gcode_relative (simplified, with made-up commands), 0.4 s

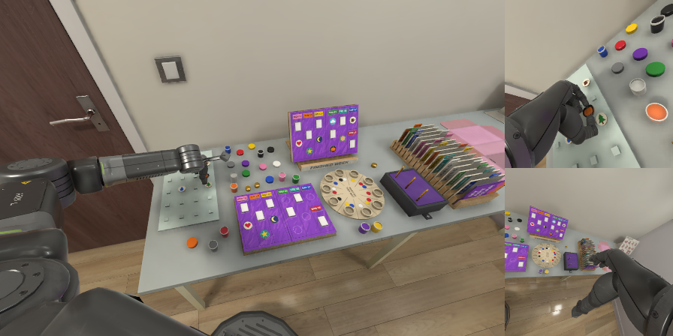R 365 -318 583, 0 0 -100, 100 0 0, 96, tips 15 -12 123, 21 106 124, 4 106 125, -13 107 122, -28 104 102. L 496 383 45, -2 -1 -100, -85 -53 2, 10, tips 17 -29 106, 18 -64 107, 6 -43 73, -10 -41 65, -21 -40 59. Base. Head 20 46. Camera 74 29 643, 64 24 -72, 35 -94 -1

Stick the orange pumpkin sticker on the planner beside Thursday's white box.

T1 G91 G1 X0.1 Y-0.5 Z-0.1
T2 G91 G1 X-19.8 Y-94.8 Z0.2 A0.0 B0.0 C0.0 S9.5
